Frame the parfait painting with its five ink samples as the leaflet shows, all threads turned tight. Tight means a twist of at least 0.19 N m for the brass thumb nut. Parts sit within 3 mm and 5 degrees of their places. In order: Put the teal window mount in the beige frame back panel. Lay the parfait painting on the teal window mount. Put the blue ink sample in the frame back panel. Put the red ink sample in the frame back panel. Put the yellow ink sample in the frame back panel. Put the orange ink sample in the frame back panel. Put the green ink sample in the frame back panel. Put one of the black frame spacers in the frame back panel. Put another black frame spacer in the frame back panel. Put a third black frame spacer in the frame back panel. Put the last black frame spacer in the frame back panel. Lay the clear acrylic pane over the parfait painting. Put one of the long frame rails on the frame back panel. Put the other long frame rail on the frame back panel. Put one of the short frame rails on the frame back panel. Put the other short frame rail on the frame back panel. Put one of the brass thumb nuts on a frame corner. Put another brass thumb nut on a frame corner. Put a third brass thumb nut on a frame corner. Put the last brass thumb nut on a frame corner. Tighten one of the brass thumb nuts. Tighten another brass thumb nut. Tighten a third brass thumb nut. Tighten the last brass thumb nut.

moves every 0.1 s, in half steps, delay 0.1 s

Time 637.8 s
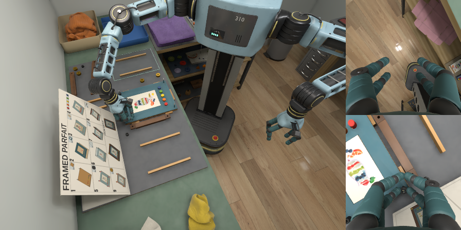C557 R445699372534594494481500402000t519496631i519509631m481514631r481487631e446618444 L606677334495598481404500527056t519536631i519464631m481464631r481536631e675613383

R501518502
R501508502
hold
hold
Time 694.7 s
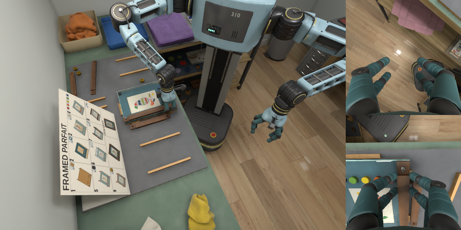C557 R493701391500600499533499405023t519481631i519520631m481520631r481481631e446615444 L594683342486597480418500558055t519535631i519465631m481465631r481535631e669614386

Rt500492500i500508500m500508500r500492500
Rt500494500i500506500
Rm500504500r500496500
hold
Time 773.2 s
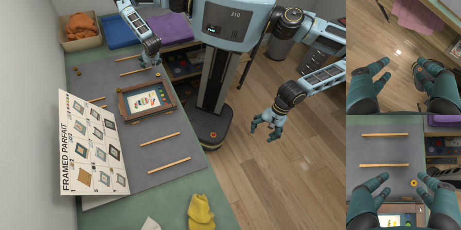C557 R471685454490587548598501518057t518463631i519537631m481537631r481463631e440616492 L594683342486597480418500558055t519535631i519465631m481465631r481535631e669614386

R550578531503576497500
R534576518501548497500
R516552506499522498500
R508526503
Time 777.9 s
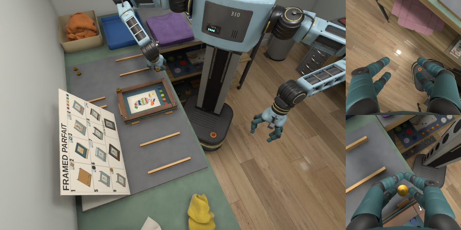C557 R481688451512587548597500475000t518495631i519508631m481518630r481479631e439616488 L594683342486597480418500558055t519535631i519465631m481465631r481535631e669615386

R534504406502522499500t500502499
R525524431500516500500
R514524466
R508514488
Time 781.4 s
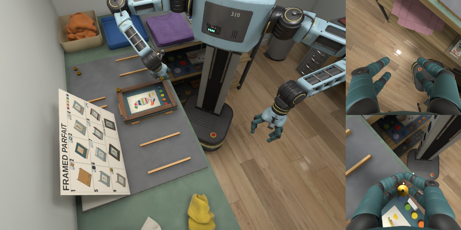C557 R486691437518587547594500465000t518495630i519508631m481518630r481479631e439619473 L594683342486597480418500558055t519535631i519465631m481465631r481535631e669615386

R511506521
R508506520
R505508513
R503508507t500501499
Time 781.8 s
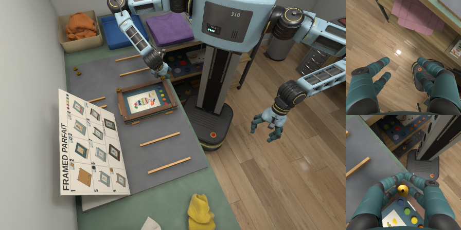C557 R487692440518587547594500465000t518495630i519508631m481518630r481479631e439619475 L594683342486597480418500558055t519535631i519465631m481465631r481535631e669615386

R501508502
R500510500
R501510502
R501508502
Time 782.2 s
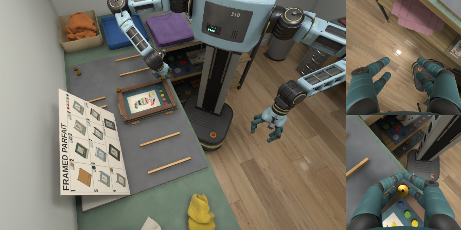C557 R487694440518586547594500465000t518494630i519507630m481518630r481479631e439620475 L594683342486597480418500558055t519535631i519465631m481465631r481535631e669615386

hold
hold
hold
hold
Rt500502499
R499502503
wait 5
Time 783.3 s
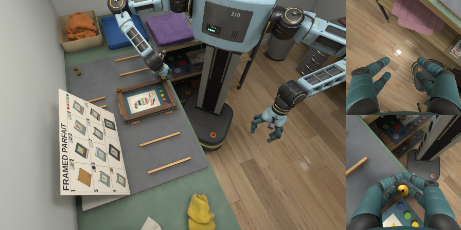C557 R487695440518587547594500465000t518494630i519507630m481519630r481479631e439620475 L594683342486597480418500558055t519535631i519465631m481465631r481535631e669615386

Rt500498500i500501499m500499499r500501499
Rt500489501i500510500m500503500r500499500
Rt500481501i500517501m500506501r500496501
Rt500482501i500517501r500496501
Rt500489500
hold
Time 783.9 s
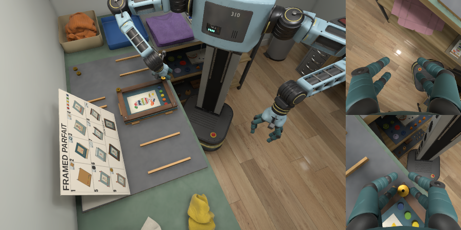C557 R487695440518587547593500465030t518476631i519522631m481523631r481476631e439620475 L594683342486597480418500558055t519535631i519465631m481465631r481535631e669615386

Ri500502500
hold
Rt500501500i500499500
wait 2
R501476502t500491500i500509500m500510500r500490500
R496456502498498501500t500488500i500512500m500513500r500488500
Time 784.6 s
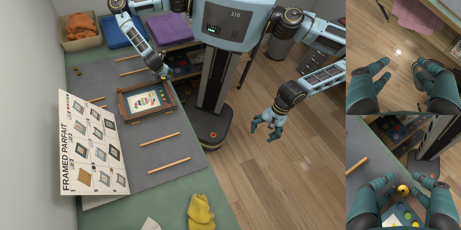C557 R487694440518586547594500465036t518474631i519526631m481526631r481474631e439620475 L594683342486597480418500558055t519535631i519465631m481465631r481535631e669615386

R479460502496484502500m500511500
R458480502494464502500
R424500505494438500500
R396508506492418501500
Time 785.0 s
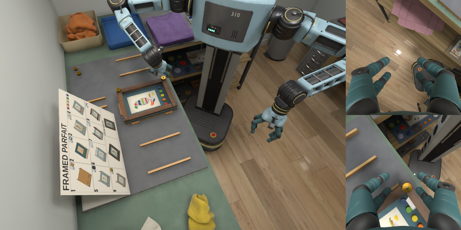C557 R483689440512588546597500476056t518464631i519536631m481536631r481464631e439618477 L594683342486597480418500558055t519535631i519465631m481465631r481535631e669615386

R369508509492406501500
R354504513492404501500
R345498517494412502500
R342492520499422503500
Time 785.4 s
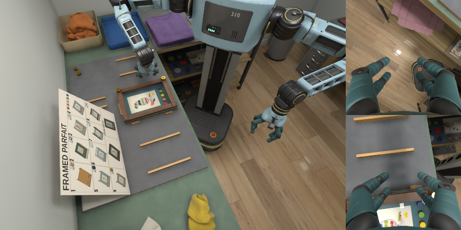C557 R457690441486590541594499534057t518463631i519537631m481536631r481464631e439616487 L594683342486597480418500558055t519535631i519465631m481465631r481535631e669615386

R341484523502436504500
R341478525505446507500
R341476525508444510500
R344474521509434511500
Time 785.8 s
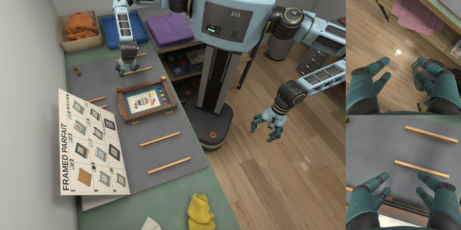C557 R430688445471589535576499565057t518463631i519537631m481536631r481464631e442614498 L594683342486597480418500558055t519535631i519465631m481465631r481535631e669615386

R354476518508420514500
R366478512507408517500
R384480507506402519500e532500567 Le499498498
R398484504505398522500
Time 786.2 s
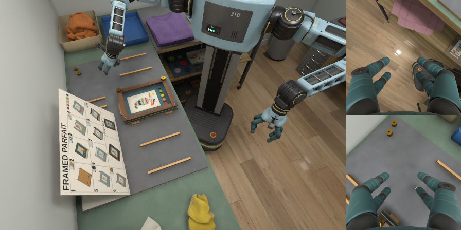C557 R406684446451585519536500593057t518463631i519537631m481536631r481464631e445613507 L594683342486597480418500558055t519535631i519465631m481465631r481535631e669614386

R402490504502398521500
R400498509500402520500
R388510518497418519500
R380522528496438517500
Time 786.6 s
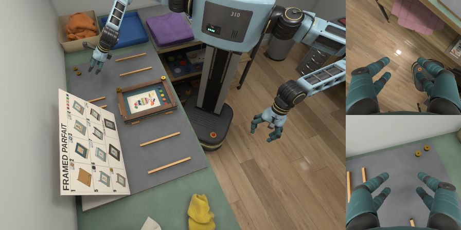C557 R388684446440579489481500598057t518463631i519537631m481536631r481463631e451612517 L594683342486597480418500558055t519535631i519465631m481465631r481535631e669614385

R377534538495464513500
R381542543496488510500
R387550547497508508500
R396552547498522505500
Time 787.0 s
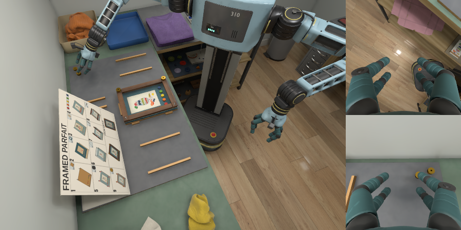C557 R367691452438575479468500595057t518463631i519537631m481536631r481463631e448613512 L594683342486597480418500558055t519535631i519465631m481465631r481535631e669614385

R411548541499528503500
R430538535501528502500
R459524521501520502500
hold
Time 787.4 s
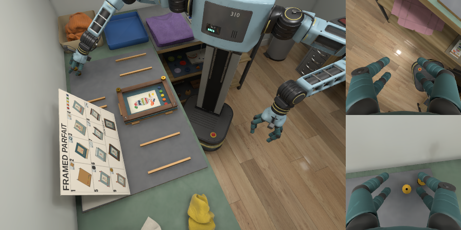C557 R354698458435575488482500598057t518463631i519537631m481536631r481463631e443615502 L594683342486597480418500558055t519535631i519465631m481465631r481535631e669614385

R495500504
hold
hold
hold
hold
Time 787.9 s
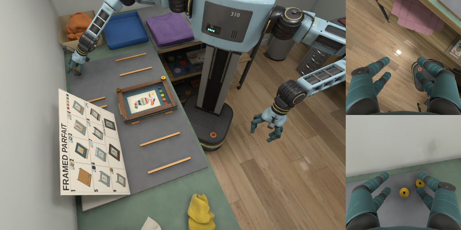C557 R353698459434575489484500599057t518463631i519537631m481536631r481463631e443616501 L594683342486597480418500558055t519535631i519465631m481465631r481535631e669614385

hold
R503498501
R504496500
hold
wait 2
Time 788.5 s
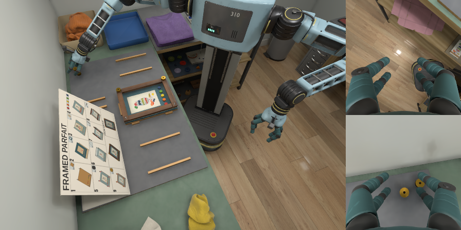C557 R353698459434575489484500599057t518463631i519537631m481536631r481463631e443616501 L594683342486597480418500558055t519535631i519465631m481465631r481535631e669614385

R506516504t500505500i500495500m500495500r500505500
R509532507498502501500
R509540507t500505500i500495500m500495500r500505500
R506534504t500505500i500495500m500495500r500505500
R503522501t500505500i500495500m500495500r500505500
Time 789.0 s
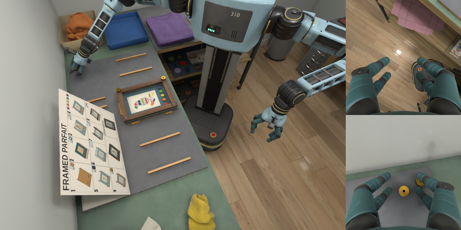C557 R354703459434574489485500599048t518468631i519532631m481532631r481468631e442617499 L594683342486597480418500558055t519535631i519465631m481465631r481535631e669614385

R503512501t500505500i500495500m500495500r500505500
Rt500505500i500495500m500494500r500505500
Rt500505500i500495500m500494500r500505500
R503500501t500505500i500495500m500494500r500505500
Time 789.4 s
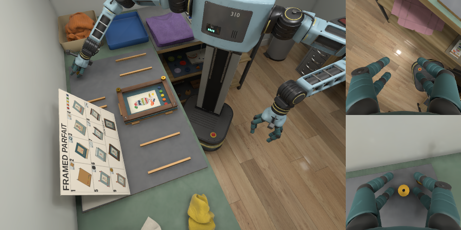C557 R354705460434574489485500599037t518474631i519527631m481527631r481473631e442618498 L594683342486597480418500558055t519535631i519465631m481465631r481535631e669614385

Rt500505500i500495500m500494500r500506500
Rt500505500i500495500m500494500r500505500
Rt500505500i500495500m500494500r500505500
Rt500505500i500495500m500493499r500505500
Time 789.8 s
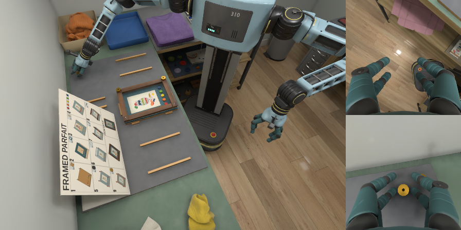C557 R355705460434574490485500599025t518480631i519522631m481522632r481479631e442618498 L594683342486597480418500558055t519535631i519465631m481465631r481535631e669614385

Rt500505500i500495500m500493499r500506500
Rt500505500i500495500m500496499r500501500
Rt500505500i500495500m500499499
Rt500505500i500495500
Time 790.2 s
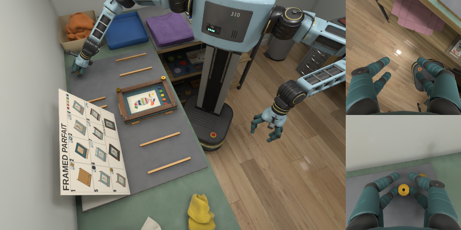C557 R355705460434574490485500599014t518486631i519516631m481520632r481481632e442618498 L594683342486597480418500558055t519535631i519465631m481465631r481535631e669614385

Rt500505500i500495500
Rt500505500i500495500m500499500
Rt500505500i500495500m500499500
R501494502t500505500i500495500
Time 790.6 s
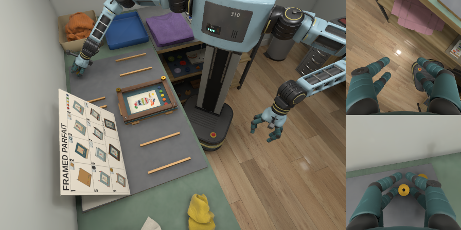C557 R355705459434574489485500599002t518492631i519511631m481521631r481481631e442618498 L594683342486597480418500558055t519535631i519465631m481465631r481535631e669614385

R501482502i500495500
R504462498t500501499i500497499m500496499r500504499
R510442494t500502498i500495497m500494498r500507498
R529430475
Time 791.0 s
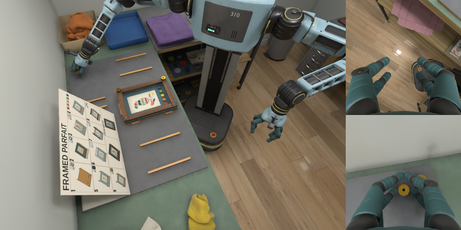C557 R355702459434574490485500599000t518494631i519508632m481520631r481481631e443616501 L594683342486597480418500558055t519535631i519465631m481465631r481535631e669614385

R555426449500502500500t500504499i500495498m500493499r500507498
R580434421500504500500
R597448401500506500500
R607466393500506500500i500495498m500494498
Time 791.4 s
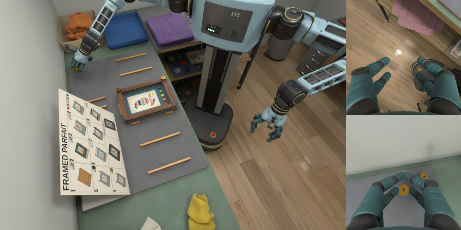C557 R364691450434574491486500599000t518495631i519508631m481520632r481482631e445613506 L594683342486597480418500558055t519535631i519465631m481465631r481535631e669614385

R612480389500506500500
R612490389500506500500
R614496388500506500500
R614500388500506500500e473506418 Le500502500
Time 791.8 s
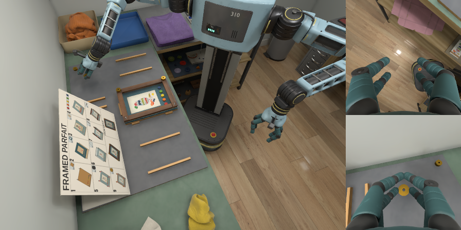C557 R383687432433574493490500599000t518495631i519508631m481520631r481482631e442614500 L594683342486597480418500558055t519535631i519465631m481465631r481535631e669614385

R614500388500506500500
R610498389500508500500t500502498i500495498
R611498391
R613498390499506498500i500496498
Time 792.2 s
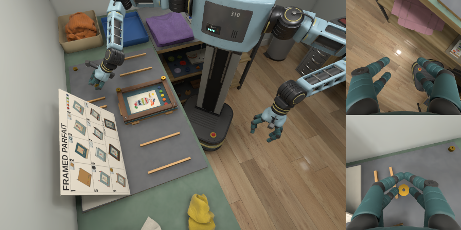C557 R402687413433574496494500600000t518495631i519508631m481520631r481482631e439616483 L594683342486597480418500558055t519535631i519465631m481465631r481535631e669614386

R613500390499506498500e503510371
R611500391499506498500e513510369
R607500393500506500500e525512366
R606502395500506500500e536518372
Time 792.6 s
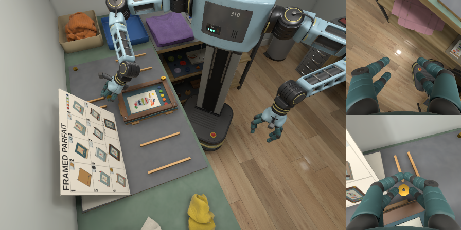C557 R421687394433574498497500600000t518495630i519507631m481520631r481482631e440617461 L594683342486597480418500558055t519535631i519465631m481465631r481535631e669614386

R604506401500506500500t500502499e546520377
R594508409e552522390
R577514429497504499500e548520413
R554514452
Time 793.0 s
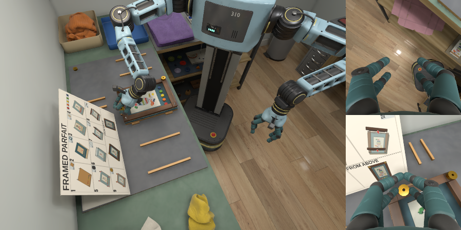C557 R438689377433574501501500600000t518494630i519507631m481520631r481482631e449621442 L594683342486597480418500558055t519535631i519465631m481465631r481535631e669614386

R527510476
hold
R501500502
hold
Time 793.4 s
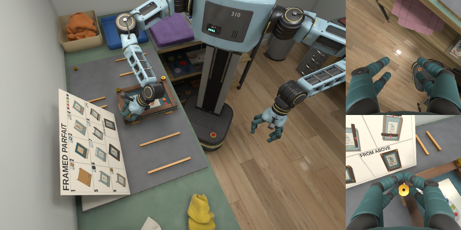C557 R443690372433574501502501600000t518494630i519507631m481520631r481482631e451622438 L594683342486597480418500558055t519535631i519465631m481465631r481535631e670614386

hold
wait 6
R497500503
Ri500497498
hold
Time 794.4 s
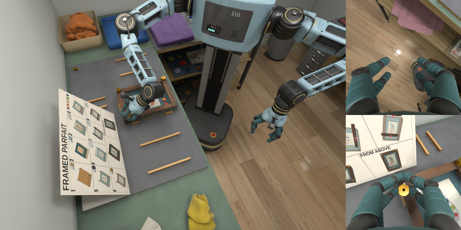C557 R443690373433574501502501600000t518494630i519507631m481520631r481482631e451622438 L594683342486597480418500558055t519535631i519465631m481465631r481535631e669614386

hold
R499498503
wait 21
R490502502
R480504504
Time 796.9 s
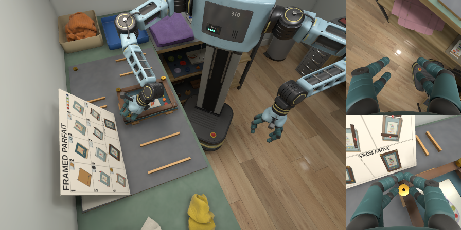C557 R443690373433574501502501600000t518495630i519508630m481520631r481482631e451622438 L594683342486597480418500558055t519535631i519465631m481465631r481535631e669614386

R474508504
R478508505500500500500
R488508503
R494506502
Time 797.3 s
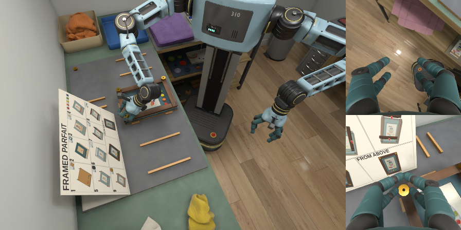C557 R439692373433574501502501600000t518495630i519508630m481520631r481482631e450622439 L594683342486597480418500558055t519535631i519465631m481465631r481535631e669614386

R501508502
R501508502
R501508502
R499506503i500497499
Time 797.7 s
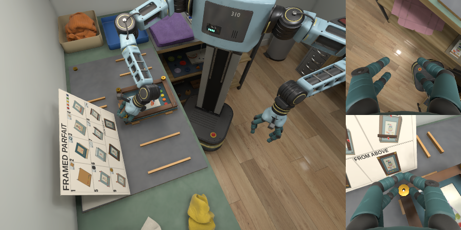C557 R439693373433574501502500600000t518495630i519508630m481520631r481482631e451623439 L594683342486597480418500558055t519535631i519465631m481465631r481535631e669614386

R499504503
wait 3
Rt500501500i500498499r500506498
Rt500493501i500505500m500498499r500502499
Rt500484501i500514501m500503500r500496500
